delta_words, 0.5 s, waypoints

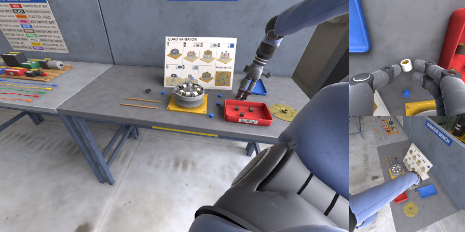R 366 453 746, -26 96 -3, -27 -11 -96, 26, tips 0 -25 176, 15 24 178, -15 24 178. Base. Head -43 39. Camera 483, 0 63 78, 100 0 0

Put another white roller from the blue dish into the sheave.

R down 2 close 8t500504500i500495500m500496500 B500500500 E503500
